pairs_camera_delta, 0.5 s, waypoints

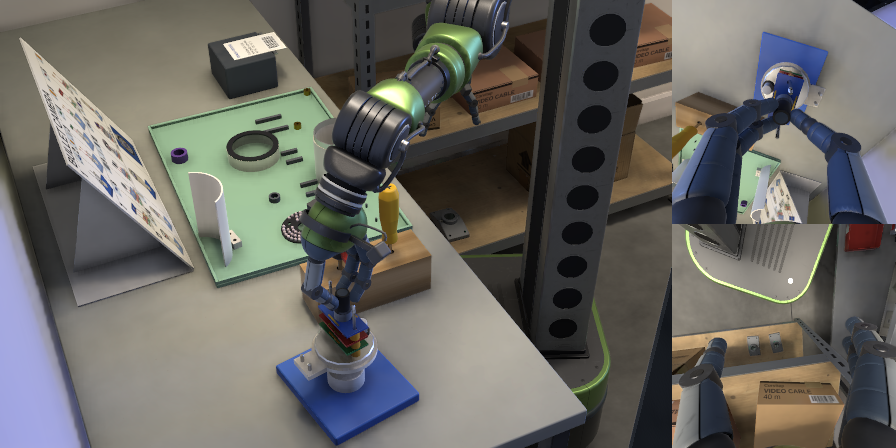R 264 -234 2239, -2 86 51, -92 19 -35, 126, tips 0 -75 146, 12 74 147, -12 74 147. L 5 90 1248, 7 75 65, -74 48 -47, 11, tips 0 14 146, 12 -15 147, -12 -13 147. Base. Camera 1902, -4 -77 -63

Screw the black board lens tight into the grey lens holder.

R: position x=+0 y=+0 z=+0 rotation rx=-0.1 ry=+0.3 rz=+0.2 index index_x=+0 index_y=+0 index_z=+0 middle middle_x=+0 middle_y=+0 middle_z=+0 | L: position x=-1 y=+0 z=+0 rotation rx=+1.3 ry=+26.2 rz=+22.0 grip=+2 thumb thumb_x=+0 thumb_y=+2 thumb_z=+0 index index_x=+0 index_y=-2 index_z=+1 middle middle_x=+0 middle_y=-2 middle_z=+0 | base forward=+0 left=+0 turn_left=+0.0
